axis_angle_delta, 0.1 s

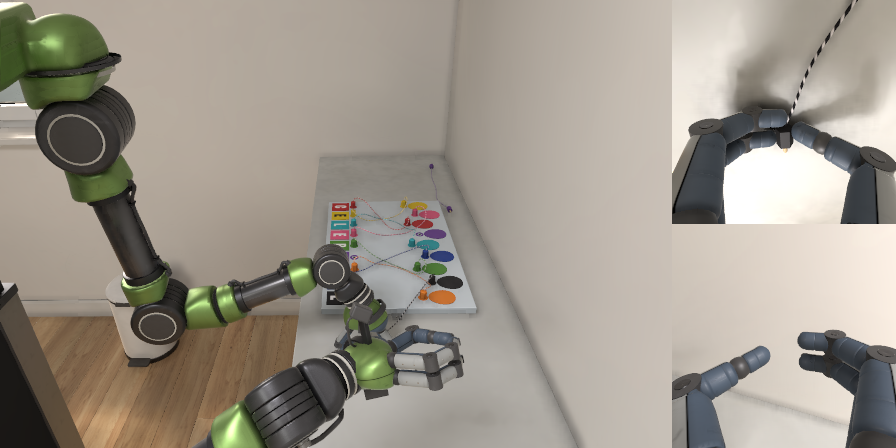R 629 -39 1178, 98 12 18, 4 -93 36, 25, tips 0 -22 130, 12 21 131, -12 21 130. L 519 250 861, -2 -5 -100, 98 -22 -1, 8, tips 0 16 129, 12 -6 131, -12 -14 131. Base. Camera 493 -511 1629, -3 87 -50, 100 2 -3

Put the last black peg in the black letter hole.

right position: 0.0 0.0 0.0; rotation: -0.99 0.17 0.00 0.1; gripper: 2.5; thumb: 0.0 -0.1 0.0; index: 0.0 0.0 0.0; middle: 0.0 0.0 0.0
left position: 0.0 0.0 -0.2; rotation: -0.20 0.98 -0.07 0.2; gripper: 0.7; thumb: 0.0 0.1 0.1; index: 0.0 0.2 0.0; middle: 0.0 0.1 0.0
base: 0.0 0.0 0.0
